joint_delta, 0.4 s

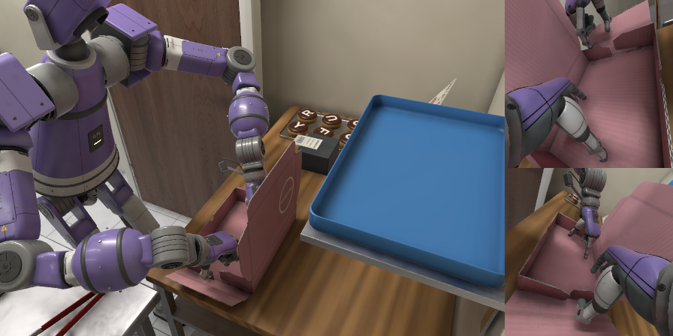R joints 55 37 -41 95 76 -64 -42, 483 -95 69, 3 10 -99, 29 95 10, 40, tips 18 11 116, 14 87 119, 6 43 74, -10 40 66. L joints 88 46 -102 99 53 -30 22, 475 97 11, 0 0 -100, -66 75 0, 73, tips 15 13 123, 15 -106 123, 6 -44 74, -10 -40 66. Torso joints 469. Base. Camera 847 -561 818, -39 68 -62, 88 47 -4

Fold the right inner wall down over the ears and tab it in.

R502499500498501499499532t498477508i502518504m500500500r500500500 L494497498492498508497485t500495502i501498500m500500500r500500500 B500500500
